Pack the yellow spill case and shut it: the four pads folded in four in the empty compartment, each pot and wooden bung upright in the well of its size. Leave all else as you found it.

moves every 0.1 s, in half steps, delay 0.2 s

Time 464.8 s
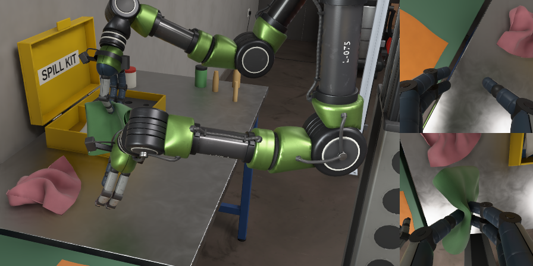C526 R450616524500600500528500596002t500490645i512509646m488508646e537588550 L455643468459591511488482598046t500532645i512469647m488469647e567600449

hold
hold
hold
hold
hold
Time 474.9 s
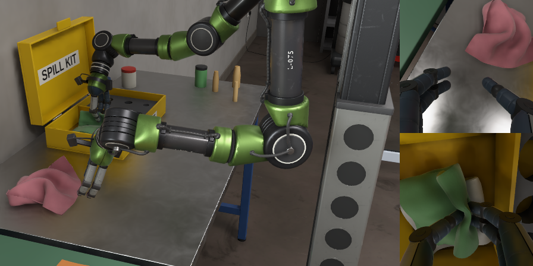C526 R424663613499600501527500596002t500490645i512509646m488508646e510590602 L439655496460591512488482598046t500532645i512469647m488469647e550612477

R505498505t500484501i500515501m500515500
Rt500490501i500509501m500510501
R503498504t500497500m500504500
Ri500500501
Rt500501500i500499500
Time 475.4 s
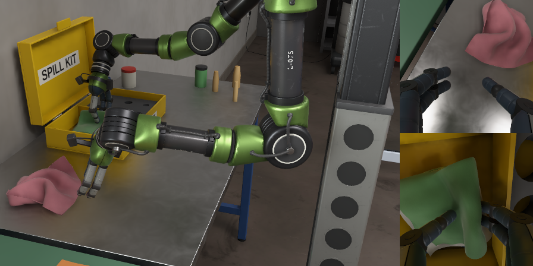C526 R424663614499600501527500596032t500475645i512524646m488524646e510590603 L439655496459591512488482598046t500532645i512469647m488469647e550612477

R502496500i500499500
R502488502
R505478503
R505462505
R505450505
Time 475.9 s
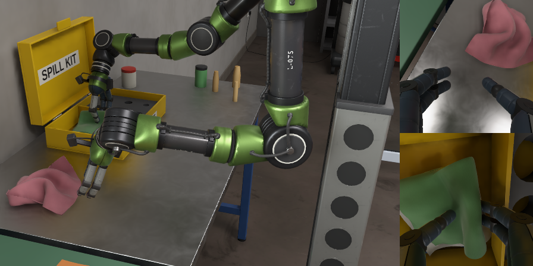C526 R424662615499600501527500596031t500476645i512523647m488524646e510590603 L439655496460591512488482598046t500532645i512469647m488469647e550612477

R505442503
R504438499
R502438491
R503440485
R501442475500500498500
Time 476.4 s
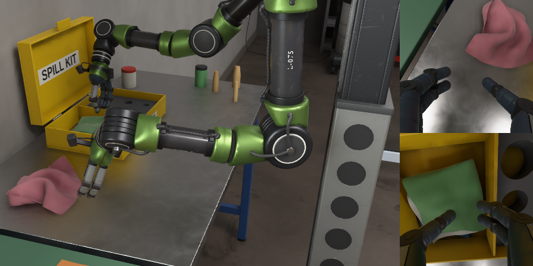C526 R425651615499600501527500596031t500476645i512523647m488524646e512592602 L439655496460591512488482598046t500532645i512469647m488469647e550612477

R500446469
R498450462
R497458458
R498468460
R497478466
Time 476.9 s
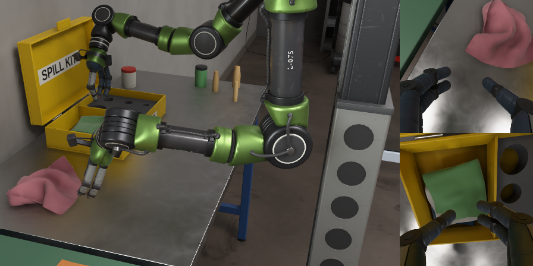C526 R424641610499600501527500596031t500476645i512523647m488524646e512592600 L439655496460591512488482598046t500532645i512469647m488469647e550612477

R500486480
hold
hold
hold
R501500484500500502500i500499500 L496498501500500498500
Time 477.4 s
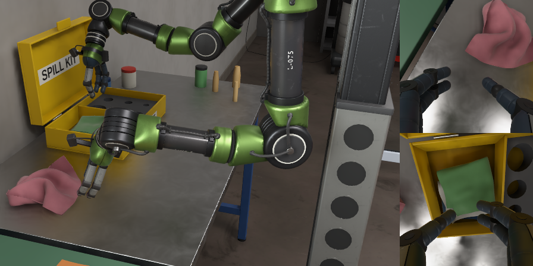C526 R424637604500600501527500596031t500476645i512523647m488524646e511592598 L439655496460591512488482598046t500532645i512469647m488469647e550612477

R499500465501498506500t500504499i500497499m500498500 L488500502499502494500
R498502439502496510500t500499500i500499500m500501500 L478502504496502489500
R495502419505494513500t500500501m500499500 L473502508495504485500
R493504406505492515500 L469504510494504481500
R492508402505492515500 L468504513492504481500
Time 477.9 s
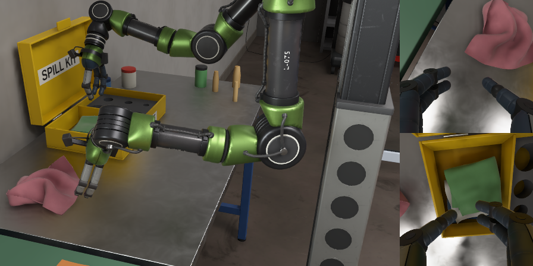C526 R423638594494600502525499597029t500476646i512522647m488523646e514595594 L435656497466593510489485598046t500532645i512469647m488469647e544613476

R492510402505492515500 L468506515492504479500
R492512404505492515500t500500499 L467508517492504479500
R492514404505490515500 L465510519494504479500
R492518404505488515500 L462512522494504479500
R493526406505488515500 L461516527494504479500
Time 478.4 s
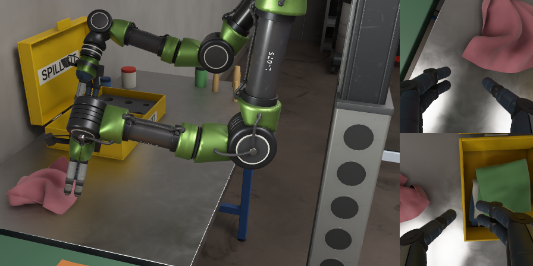C526 R420641574484598506519497598029t500476645i512522647m488523646e518598585 L428658500480598506490492599046t500532645i512469647m488469647e529613476

R493532409505488515500 L459518531494504479500
R494540413505488515500 L464524532494504479500
R491548418507488513500 L465528530494504481500
R485556426506488511500 L472532524494502483500
R480560435504492509500 L477534519497502486500
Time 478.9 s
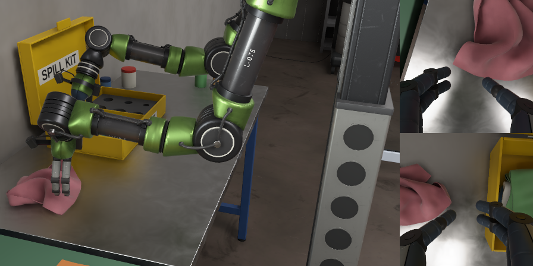C526 R417649556473596509511494599029t500476645i512522647m488523646e520600578 L420663506495600501492498600046t500532645i512469647m488469647e512609478

R482558451 L484530511
R485548466 L491524506
R492530483 L496514503
hold
hold
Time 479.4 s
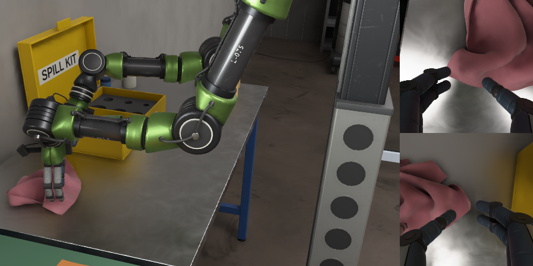C526 R413658547470595509508493599029t500476645i512522647m488523646e517598574 L417669508501600500493500600046t500532645i512469647m488469647e504607480

hold
hold
hold
R500504502 L502502500
R498512502 L502506500
R495522503 L502512502
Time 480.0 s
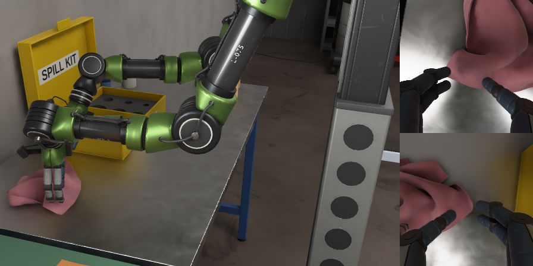C526 R413659547470595509508493599029t500476645i512522647m488523646e517598574 L417669508500600500493500600046t500532645i512469647m488469647e504607480

R493528504 L502518502
R491532504 L502520502
R491536506 L502522502
R491536506 L502522502
R491534506 L502520502
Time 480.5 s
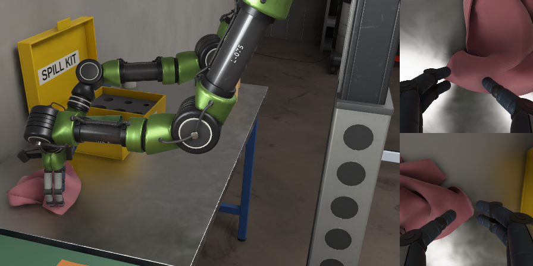C526 R412666548470595509508493599029t500476645i512522647m488523646e514596574 L417673508500600500493500600046t500532645i512469647m488469647e504607480

R495530503 L504516501
R496524503 L504512501
L502508502
hold
Lm500499500
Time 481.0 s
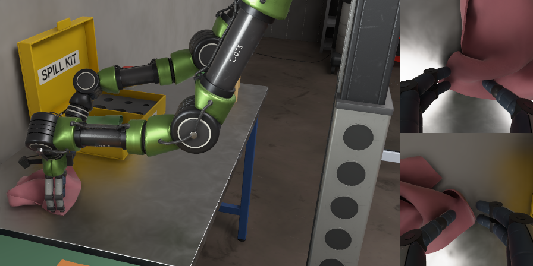C526 R410672548470595509508493599029t500476645i512522647m488523646e510593573 L417676508500600500493500600046t500532645i512469647m488469647e504606480

L502504500500500500500
hold
Lt500500501
Rt500504500i500495500m500496500 L504504501t500496501i500505500m500505500
L503504504
Rt500504500i500495500m500496500 L503504505t500495500i500505500
Rt500504501i500495500m500496501 L504504507t500494500i500505500m500505500
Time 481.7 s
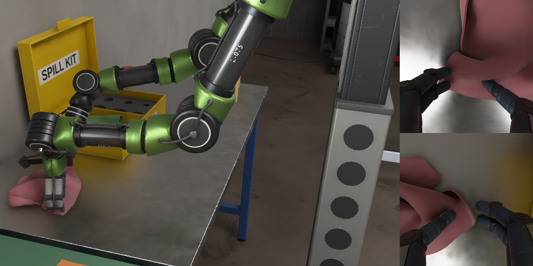C526 R410672548470595509508493599026t500478645i512521647m488521646e510593573 L417676508500600500493500600043t500531646i512471647m488471647e503606480

Rt500504501i500495500m500496501 L504504507t500494500i500505500m500505500
Rt500504500i500495500m500495500 L504504507t500495500i500505500m500505500
Rt500506500i500495500m500494500 L504504507t500494500i500505500m500505500
Rt500506500i500495500m500494500 L504504507t500495500i500505500m500504500
Rt500505500i500494500m500494500 L504504507t500495500i500504500m500504500
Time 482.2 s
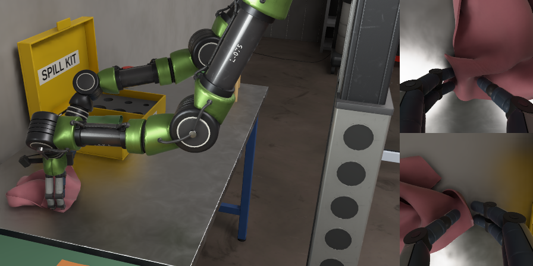C526 R410672548470595509508493599014t500484646i512513647m488515647e510593573 L417676509500600500493500600029t500524646i512478646m488477646e503606481

Rt500506500i500494500m500494500 L504504507t500495500i500504500m500504500
Rt500506500i500494500m500494500 L504504507t500495500i500504500m500504500
Rt500506500i500494500m500494500 L504504507t500495500i500504500m500504500
Rt500506500i500494500m500494500 L504504507t500495500i500504500
Ri500496499m500495499 L504504507t500495500i500504500m500503500
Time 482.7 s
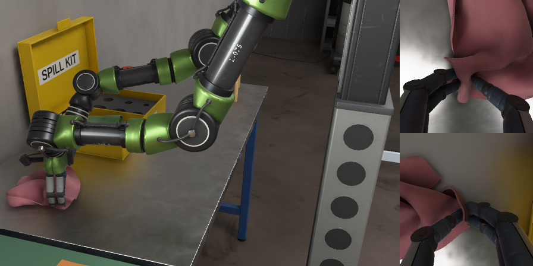C526 R410672548470595509508493599000t500492646i512506647m488507647e510593573 L417676511500600500493500600015t500516645i512484646m488483646e503606481

Rt500513494i500489495m500490495 L504502507i500504501m500503501
Rt500523487i500481490m500482490 L504502507t500496501i500504501m500503501
Rt500529482i500476487m500476487 Lt500496500i500504500m500503500
Lt500495500i500505500m500504500
L504504501t500495500i500505500m500505500
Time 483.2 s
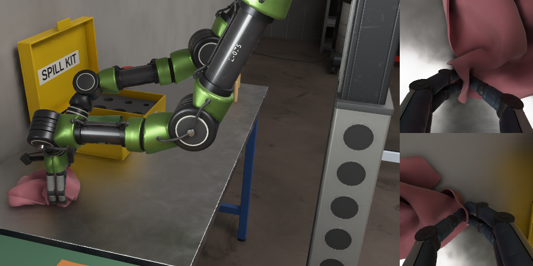C526 R410672548470595509508493599000t500493647i512505648m488505647e510593573 L417676512500600500493500600003t500509646i512489647m488488646e503606481

Lt500495500i500505500
Lt500500499i500506500m500506500
Lt500497499i500503499m500502499
Lt500487494i500510495m500509496
Lt500477489i500516492m500515493
Lt500472483i500521489m500521490
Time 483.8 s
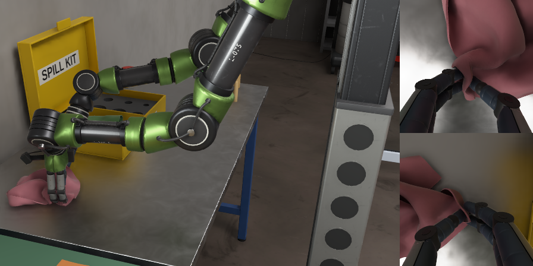C526 R410672548470595509508493599000t500494646i512504648m488505647e510593573 L417676513500600500493500600000t500507646i512492647m488490647e503606481

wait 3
R509490504500504498500 L504496499500498500500
R516478507497508496500 L506484499
R527464511495516495500 L507468496500496500500
R535450513491522494500 L507454494500494500500
R544442513490526490500 L509448492500492500500t500475485
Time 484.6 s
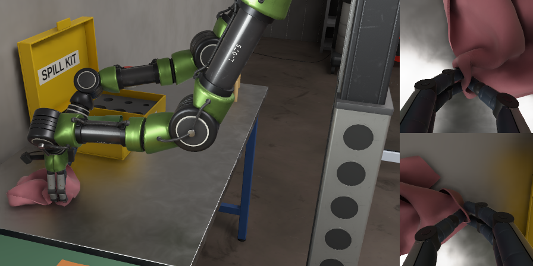C526 R411669549472596509512494599000t500494646i512504648m488505647e513595574 L417674512500600500492500600000t500506645i512493647m488491646e504607481

R548440513490526490500 L512446491500492500500
R547442509490526490500 L514446491500492500500
R548444506490526490500 L516446490500492500500
R550444504492524489500 L520444490500492500500
R554446503494522491500 L526442488500490500500
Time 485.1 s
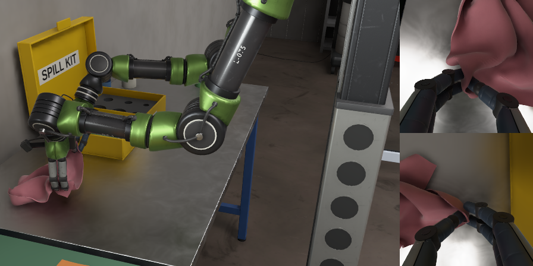C526 R421657551480598506530501595000t500494646i512504648m488504647e523601576 L419663511500600500486500599000t500506645i512493647m488491646e508608480

R555446499496520491500 L532442485500490498500
R556448496496520493500 L536442484500488500500
R556450496496520493500 L539446482500490498500
R556450494496520493500 L541446481500490500500
R556452494494520491500 L543448479500490500500
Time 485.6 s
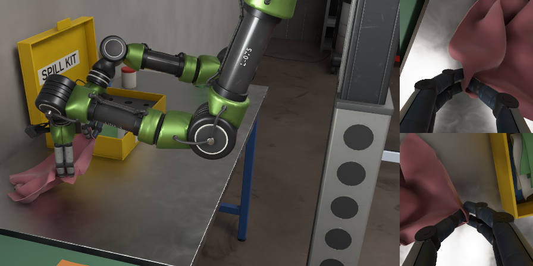C526 R432647551486599505544502590000t500494646i512504648m488504647e532606577 L425652507500600501479499598000t500506645i512493647m488491646e514610479

R558452492494518491500 L543448479498488500500
R556452493496518493500 L543448479498488498500
R556450493496518493500 L543448481500490498500
R555450491496518493500 L543446481500490498500
R555448491496516493500 L543446481500490500500
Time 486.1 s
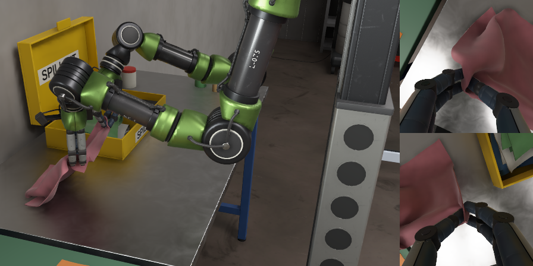C526 R443637549492600503556502583000t500494646i512504648m488504647e538608577 L433641503500600500471500596000t500506645i512493647m488491646e521611478

R555448491499514494500 L543444481500490500500
R553446491499512496500 L543444483500490500500
R553448491499510496500 L544444485498490500500
R553448491499510496500 L544444485498490498500
R553448489499510496500 L546444486498492498500
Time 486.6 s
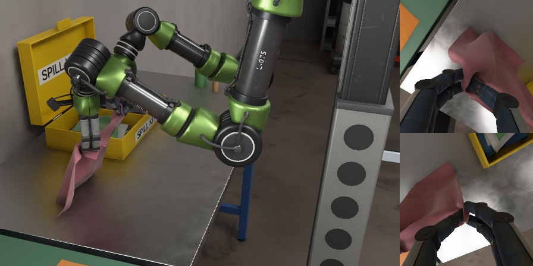C526 R455625546496600501565502576000t500494646i512504647m488504647e543609576 L443629499500600501464499593000t500506645i512493647m488491646e526612477

R551446489499510496500 L546444486500492500500
R551446489501510496500 L547446488500492500500
R551448487501510496500 L547448488500490500500
R545456489501510496500 L541454490498492498500
R535464491 L531464492498494498500
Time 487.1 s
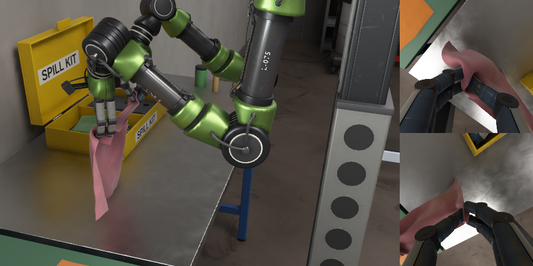C526 R465614543498600501570501571000t500494646i512504647m488504647e545610575 L452617497500600501458499591000t500506645i512493647m488491646e529613476

R522478497500504498500 L520478496
R510488500 L510488498500498500500
hold
hold
hold
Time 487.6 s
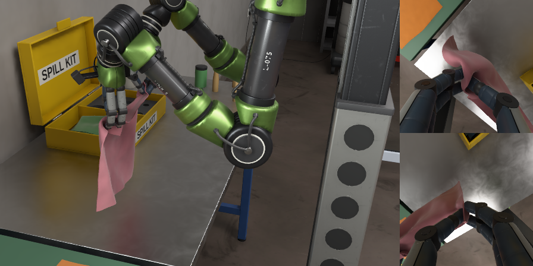C526 R469610542499600500572501569000t500494646i512504647m488504647e545610575 L456614496500600501456500590000t500506645i512493647m488491646e530613476

hold
hold
R500510502 L498510500
R498520502 L494522499
R494534501 L487536499
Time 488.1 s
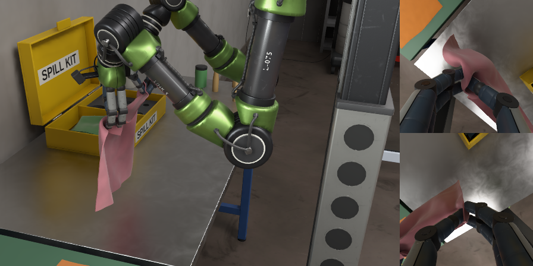C526 R468611542499600500572501569000t500494646i512504647m488504647e545610575 L455614496500600501456499590000t500506645i512493647m488491646e530613476

R486542503 L477546499
R475542505 L465548501
R461540508 L456544505
R451536510 L450538506
R446534513 L447534509
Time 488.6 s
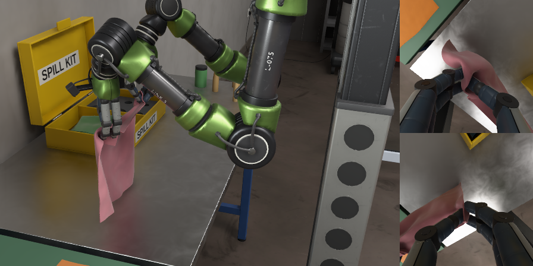C526 R465618542499600500572500569000t500494646i512504647m488504647e546610576 L450622496501600501456500590000t500506645i512493647m488491646e531613476

R446534513 L447534509
R449538513 L449536509
R451540512 L451540508
R453542512 L453542508
R456544513 L455546507
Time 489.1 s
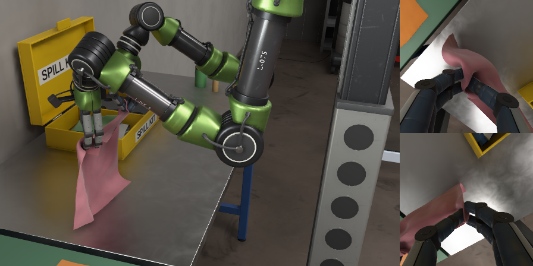C526 R454626544500600500572500569000t500494646i512504647m488504647e541609575 L440630498501600501456500590000t500506645i512493647m488491646e525612477

R454546514 L455546507
R456546513 L455546509
R456546513 L455546509
R456546515 L455546509
R456546515 L455546511
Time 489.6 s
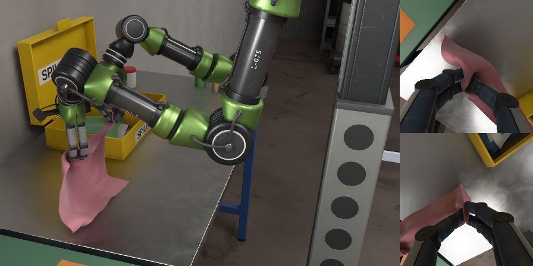C526 R444635546500600500572500569000t500494646i512504647m488504647e537608576 L430639500501600501456500590000t500506645i512493647m488491646e519611477

R459548517 L457546511
R459546517 L457546511
R464540516 L465540509
R474530512 L471530508
R484518510 L482518504
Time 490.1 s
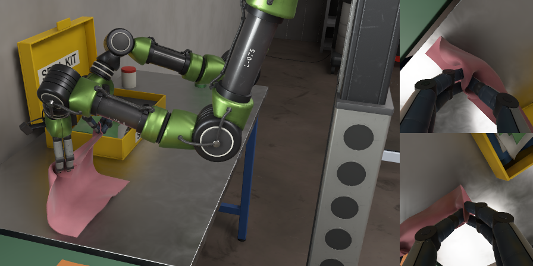C526 R435644549500600500572500569000t500494646i512504647m488504647e532606576 L421649503501600501456500590000t500506645i512493647m488491646e513610478

L492508502
hold
hold
hold
L500500498
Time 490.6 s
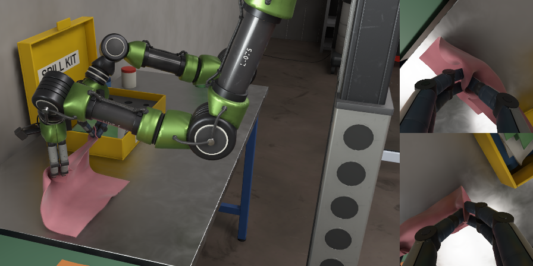C526 R433647549499600500572501570000t500494646i512504647m488504647e531605576 L419651503500600501456500590000t500506645i512493647m488491646e512609478

hold
R500502502 L498502498
R498504500 L491506498
R495510497 L485514497
R492516493 L478524494
R494524489 L480534490
R501530485 L491538486
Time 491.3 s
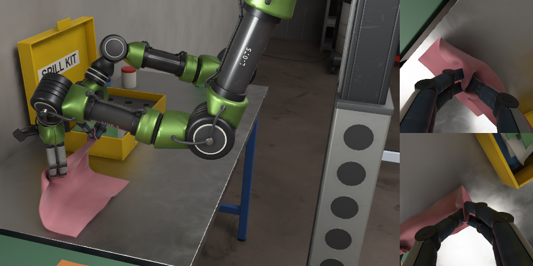C526 R432648549499600500572501569000t500494646i512504647m488504647e530605575 L417653503500600501456500590000t500506645i512493647m488491646e510609479

R513536483 L506536480
R529534482 L524530477
R539532480 L536524474
R545530480 L542522475
R545530480 L544520475
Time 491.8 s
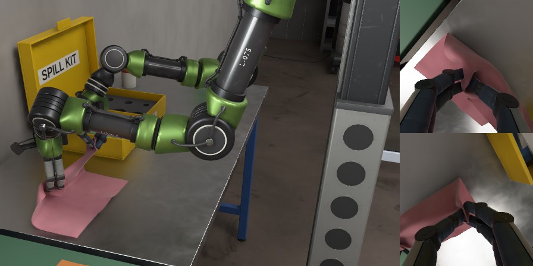C526 R435655545499600500572500569000t500494646i512504647m488504647e533606575 L419660499500600501456500590000t500506645i512493647m488491646e513610478

R545532480 L544522477
R543532483 L546522476
R542534485 L547522478
R540534486 L547522480
R538536488 L538524484
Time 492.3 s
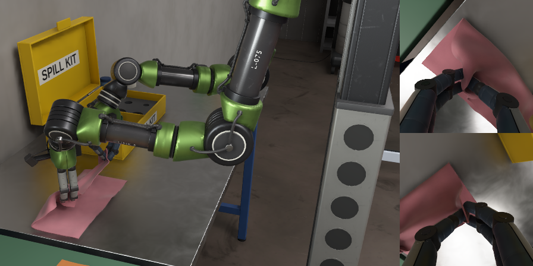C526 R443661540499600500572501569000t500494646i512504647m488504647e540608575 L428665495500600501456499590000t500506645i512493647m488491646e522612476

R533538491 L524526489
R527538494 L509528496
R518534496 L498528500
R512532500 L491528504
R509532502 L487526505
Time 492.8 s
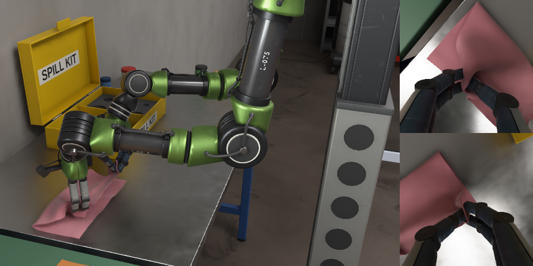C526 R449668538499600500572501569000t500494646i512504647m488504647e545610575 L433670493500600501456500590000t500506645i512493647m488491646e527612476

R507530503 L485524507
R503524504 L487522507
R503520505 L489518506
R501514506 L491512506
hold
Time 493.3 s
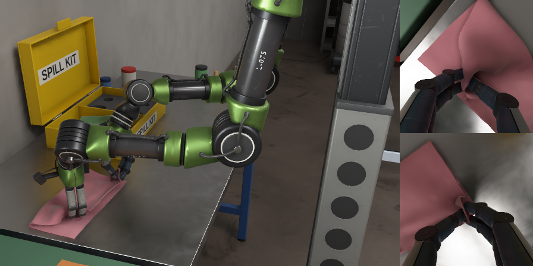C526 R450674538499600500572501569000t500494646i512504647m488504647e546610575 L430675494501600501456500590000t500506645i512493647m488491646e524612476

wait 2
L500502498
R503502505t500520487i500485491m500485491 L501502496t500483490i500512493m500512494
Rt500502495i500502497m500501497 L503502493t500505498i500493499m500494499
R505502505t500486499i500512499m500516499 L504504491t500525500i500477500m500479500
R505500505t500483500i500518500m500518500 L504502491t500525501i500474501m500477501
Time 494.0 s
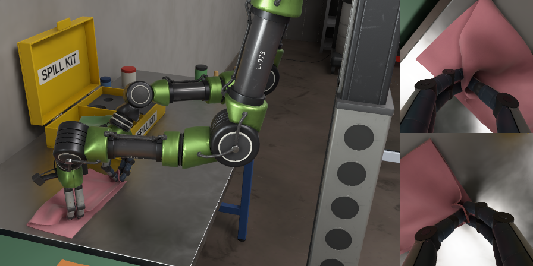C526 R450674538499600500572501569000t500493646i512504647m488504647e546610575 L429676494500600501456499590000t500506645i512493646m488491646e523612476

R505498505t500481501i500520500m500519501 L504500491t500528501i500477501m500475501
Rt500491501i500511501m500509501 L507500492t500518500i500489500m500480500
R503498504 L507502492t500513499m500484499
R503498504t500501500 L505502493m500489499
Ri500499500m500499500 L505500493t500497500i500503500m500501501
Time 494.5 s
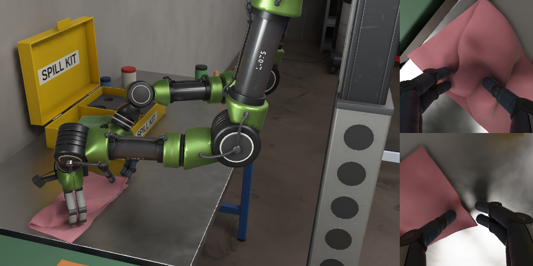C526 R451674539499600500572500569031t500475645i512523646m488523647e546610576 L430676492500600500456500590054t500537645i512467647m488465646e524612476

R504498501t500501500 L505500493t500486499i500508499m500511500
R504498501 L507500492t500477496i500515497m500519498
R505498503 L507500494t500474493i500518495m500522496
L507500494t500483496i500513497m500516497
R505496503 L505500495t500495500i500506500m500508500
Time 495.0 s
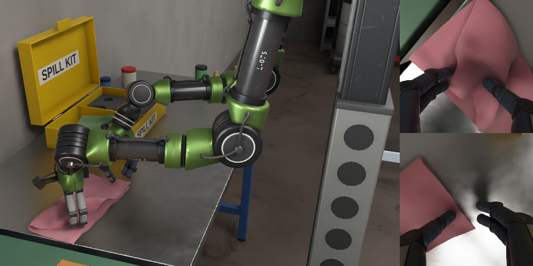C526 R451674539499600500572500570029t500476645i512523647m488523647e547610576 L431676491500600500456500590032t500524643i512476645m488473645e525612476

L505498493t500502503m500502502
Lt500504503i500500502m500499502
L504498497t500504503i500499502
R502500502 Lm500498501
Lt500503502i500499501
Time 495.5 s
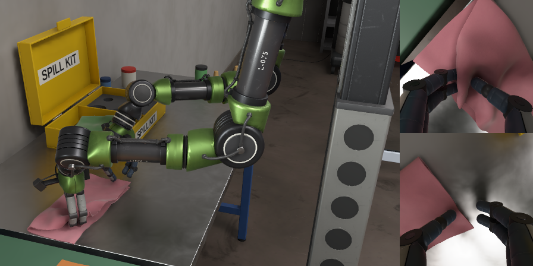C526 R451674539499600500572500570029t500476645i512523647m488523647e547610576 L431676489500600500456500590014t500516643i512485645m488484645e525612476

hold
Lm500498502
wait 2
L504500499t500503501i500497501m500496501
L505500497t500510501i500490501m500489501
L507502494t500518501i500481501m500481501
L507502492t500518500i500481500m500480501
L507502492t500516500i500484500m500481501
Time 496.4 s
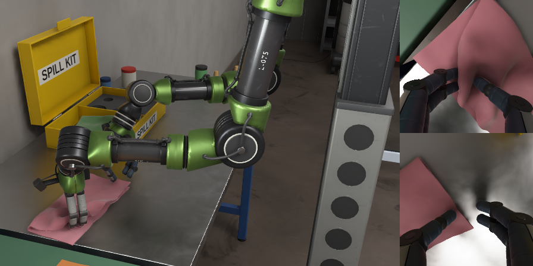C526 R451674539499600500572500570029t500476645i512523647m488523647e547610576 L431676489500600500456500590027t500523645i512479647m488480646e525612476

L507502492t500512499i500488499m500483500
L507502492t500509500m500486500
L505502493i500497500m500488500
L505502493t500502500m500496500
L507502492t500494500i500505500m500504500
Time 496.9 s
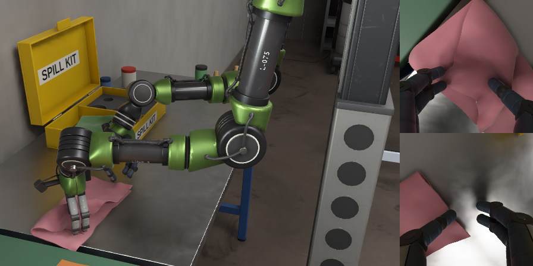C526 R451674539499600500572500570029t500476645i512523647m488523647e547610576 L432676488500600500456500590065t500543645i512459646m488461646e526612475

L507502492t500486499i500510500m500511500
L507502492t500480497i500515498m500515499
Lt500485498i500511499m500512499
Lt500492499i500508499m500509500
L502500500i500505500m500505500
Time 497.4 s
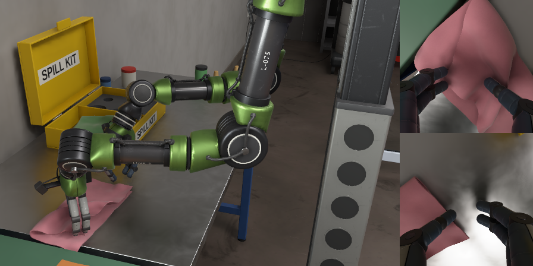C526 R451674539499600500572500570029t500476645i512523647m488523647e547610576 L433676486500600500456500590041t500528644i512469646m488471645e527612475

Lt500500501i500503501m500503501
Lt500501501i500501501
hold
Lt500501501m500500501
Lt500501501
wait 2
R502486502 L500488502t500502501i500499501m500499501
R502472500 L500472502t500504501i500497501m500496501
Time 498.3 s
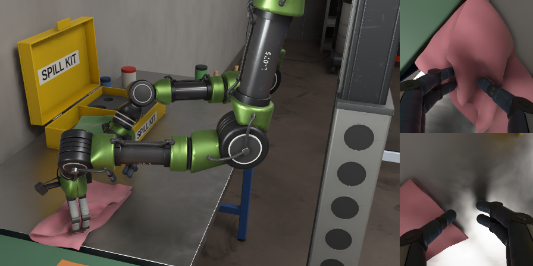C526 R451674539499600500572500570029t500476645i512523647m488523647e547610576 L433676486500600500456500590032t500525645i512475646m488477646e527612475

R502450500 L502452502t500506501i500494501m500493501
R504434501 L502436502500502500500t500506500i500494500m500492500
R511428504501498504500 L501430506500510500500m500494500
R522428510504494507500 L500434512500520500500
R536436517504492511500 L497444525500526500500
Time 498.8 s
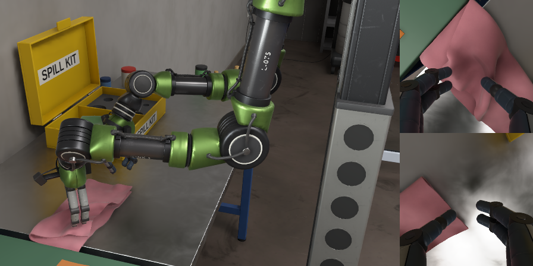C526 R452664540499600500572501570029t500476645i512523647m488523647e548611576 L433667486500600500457500590045t500532646i512469647m488470647e527612475

R548442525505490513500 L497454533500530500500
R557450531505490513500 L494462542500532500500
R560454533505490515500 L495470546500534500500
R558458533508490521500 L495476546500534500500
R553460530510492527500 L497484544500536500500
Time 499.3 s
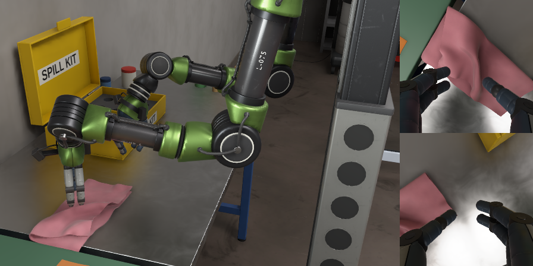C526 R461653544489599503567505574029t500476645i512523647m488523647e560613580 L432658492500600500477500597047t500533646i512468647m488468647e522612476

R549462529513492532500 L498490539500536500500
R546464527514492536500 L498492539500536500500
R544468526514492536500 L498494539500536500500
R540472526514492536500 L498494539500534500500
R532478524513492532500 L501496533500530500500
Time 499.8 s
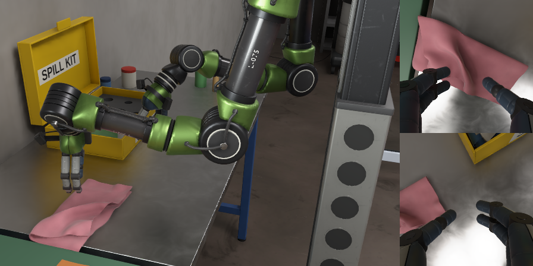C526 R471644551464593511559513579029t500476645i512523647m488523647e579612586 L431655502500600500506500600047t500533646i512468647m488468647e516610477

R524484517509494525500 L501498524500524500500
R514490509505496515500 L501498514
hold
R504498501 L500498502502502500500
hold
